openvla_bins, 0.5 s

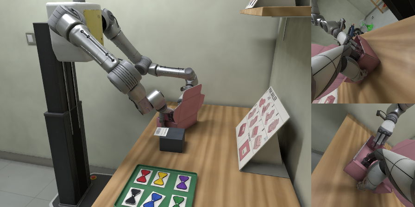R 66 134 1398, 8 95 31, 59 -30 75, 60, tips 13 15 134, 26 95 135, 7 87 135, -11 44 71. L 187 66 1532, 18 98 1, 67 -13 73, 4, tips 17 -42 132, 25 -62 134, 7 -63 132, -11 -46 62. Base. Camera 1430, -1 -94 -35

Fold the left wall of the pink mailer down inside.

128 128 128 128 128 128 117 128 128 128 128 121 126 128 128 128 128 128 128 128 128 128 128 128 128 0 129 123 125 128 131 127 127 133 125 128 128 127 128 128 128
